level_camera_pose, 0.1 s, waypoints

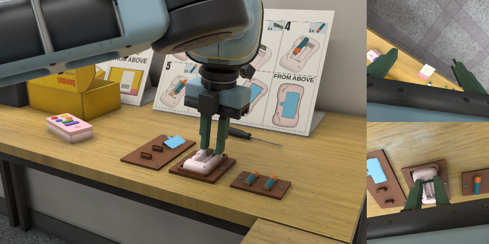R 52 303 701, -7 100 6, 86 9 -51, 22. L -508 73 698, 0 100 0, -100 0 10, 110. Camera 1145, 0 34 94, 100 1 0
R513576425493600506586509449022 L373518424500600500400500510110

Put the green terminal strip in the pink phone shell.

R513576426499600502586502449000
